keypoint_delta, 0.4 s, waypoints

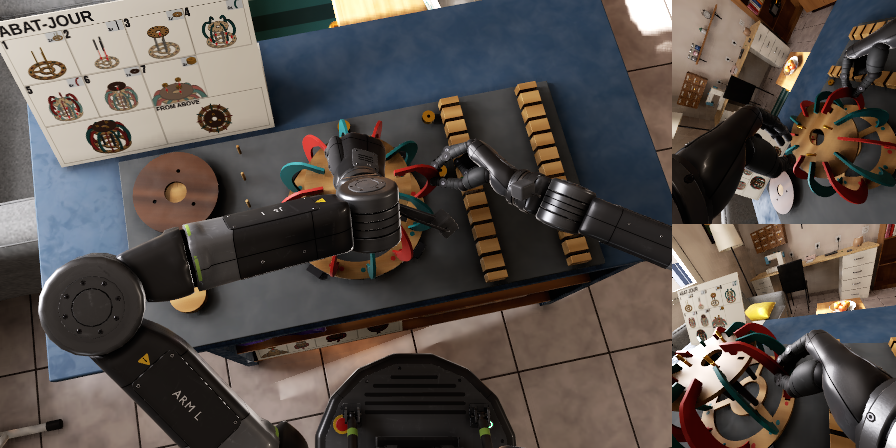R 162 1028 370, -80 59 -8, -13 -5 99, 0, tips 15 38 124, 24 53 125, 6 53 125, -10 42 56, -22 42 51. L 15 884 311, -26 97 4, -18 0 -98, 20, tips 15 -29 125, 23 -64 126, 6 -64 125, -10 -40 66, -22 -39 59. Base. Camera 1165, -1 96 27, 100 1 0

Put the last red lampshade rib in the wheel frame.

R499508500499500500499500500t502515494i498492496m499492496r500500500l501500500 L500500500t500500500i500500500m500500500r500500499l500500500 B500500500
